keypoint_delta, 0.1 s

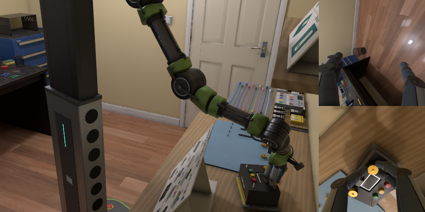R 437 672 857, -1 100 0, -80 -1 -60, 16, tips 0 -16 145, 12 16 146, -12 17 146. L -613 702 1833, 5 74 67, -12 67 -73, 126, tips 0 75 145, 12 -74 147, -12 -74 147. Base. Camera 1620, 1 41 91, 100 -3 0

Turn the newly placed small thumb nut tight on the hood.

R499500499494499481510499519t500506498i500495498m500495499 L500500500500500500500500500 B500500500
